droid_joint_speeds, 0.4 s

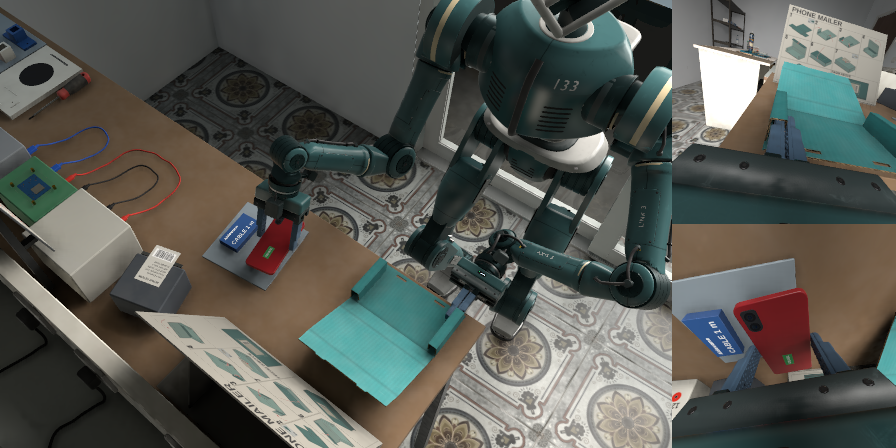R joints 36 -2 19 92 -1 -105 -29, 567 -305 64, 39 8 -92, -21 98 0, 71. L joints 57 28 -117 107 -39 -95 -63, 467 93 22, 100 -1 -6, -1 -100 1, 2. Torso joints 326. Base. Camera 1058 285 1193, -44 -37 -82, -63 78 -2

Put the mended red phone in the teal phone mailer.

[-0.06, -0.13, -0.33, 0.15, 0.27, -0.25, -0.44, 0.42, 0.00, 0.00, 0.00, 0.00, 0.00, 0.00, 0.00, 1.00, 0.000, 0.000, 0.000, 0.000]
